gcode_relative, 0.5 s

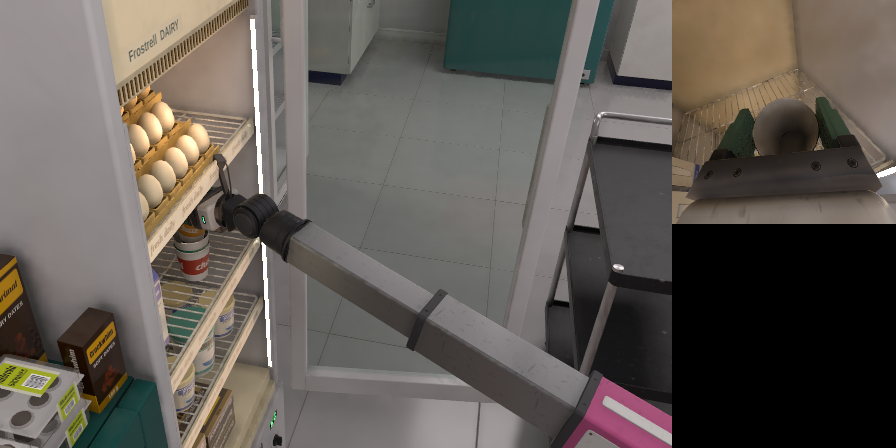R 360 1145 1079, 33 92 -20, 94 -34 0, 72. Camera -713 586 1821, 81 18 -56, 24 -97 2

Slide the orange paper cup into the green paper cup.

G91 G1 X3.7 Y9.9 Z-40.8 A-6.8 B2.8 C-0.1 S70.2
